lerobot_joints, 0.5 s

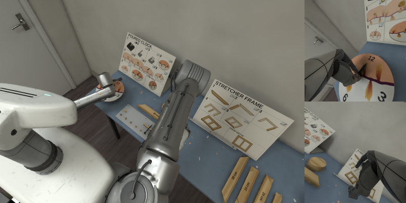R joints 101 17 -146 144 -159 114 -2, 457 -230 192, 52 -9 -85, 84 -11 53, 41, tips 12 11 130, 16 90 132, 6 47 80, -11 44 72. L joints 19 33 -32 103 0 -99 87, 599 356 63, 1 2 -100, -59 -80 -2, 0, tips 17 -39 134, 18 -60 135, 7 -48 77, -11 -43 69. Torso joints 871. Base. Camera 65 -276 1004, 50 27 -82, 47 -88 -1
{"right_j1.pos": 101.0, "right_j2.pos": 17.4, "right_j3.pos": -146.4, "right_j4.pos": 143.9, "right_j5.pos": -159.0, "right_j6.pos": 114.1, "right_j7.pos": -2.3, "right_grip.pos": 40, "right_thumb_x.pos": 12.4, "right_thumb_y.pos": 11.0, "right_thumb_z.pos": 130.3, "right_index_x.pos": 16.4, "right_index_y.pos": 90.5, "right_index_z.pos": 131.8, "right_middle_x.pos": 6.3, "right_middle_y.pos": 46.6, "right_middle_z.pos": 80.5, "right_ring_x.pos": -11.0, "right_ring_y.pos": 43.6, "right_ring_z.pos": 71.7, "left_j1.pos": 18.8, "left_j2.pos": 33.5, "left_j3.pos": -32.0, "left_j4.pos": 103.1, "left_j5.pos": -0.2, "left_j6.pos": -99.2, "left_j7.pos": 87.0, "left_grip.pos": 0, "left_thumb_x.pos": 16.7, "left_thumb_y.pos": -39.0, "left_thumb_z.pos": 133.9, "left_index_x.pos": 17.9, "left_index_y.pos": -60.3, "left_index_z.pos": 134.7, "left_middle_x.pos": 6.9, "left_middle_y.pos": -47.6, "left_middle_z.pos": 77.0, "left_ring_x.pos": -10.8, "left_ring_y.pos": -43.3, "left_ring_z.pos": 68.5, "t1.pos": 870.9, "forward.pos": 0.0, "left.pos": 0.0, "turn_left.pos": 0.0}

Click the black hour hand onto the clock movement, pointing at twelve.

{"right_j1.pos": 101.2, "right_j2.pos": 17.4, "right_j3.pos": -146.4, "right_j4.pos": 143.8, "right_j5.pos": -158.9, "right_j6.pos": 113.8, "right_j7.pos": -2.4, "right_grip.pos": 40, "right_thumb_x.pos": 12.0, "right_thumb_y.pos": 11.0, "right_thumb_z.pos": 130.3, "right_index_x.pos": 16.9, "right_index_y.pos": 90.4, "right_index_z.pos": 131.4, "right_middle_x.pos": 6.3, "right_middle_y.pos": 46.6, "right_middle_z.pos": 80.5, "right_ring_x.pos": -11.0, "right_ring_y.pos": 43.6, "right_ring_z.pos": 71.8, "left_j1.pos": 18.9, "left_j2.pos": 33.4, "left_j3.pos": -32.0, "left_j4.pos": 102.8, "left_j5.pos": -0.1, "left_j6.pos": -99.0, "left_j7.pos": 87.0, "left_grip.pos": 0, "left_thumb_x.pos": 17.3, "left_thumb_y.pos": -48.2, "left_thumb_z.pos": 131.2, "left_index_x.pos": 18.2, "left_index_y.pos": -53.2, "left_index_z.pos": 132.5, "left_middle_x.pos": 7.0, "left_middle_y.pos": -47.7, "left_middle_z.pos": 71.9, "left_ring_x.pos": -10.8, "left_ring_y.pos": -44.3, "left_ring_z.pos": 64.4, "t1.pos": 870.6, "forward.pos": 0.0, "left.pos": -0.1, "turn_left.pos": 0.0}
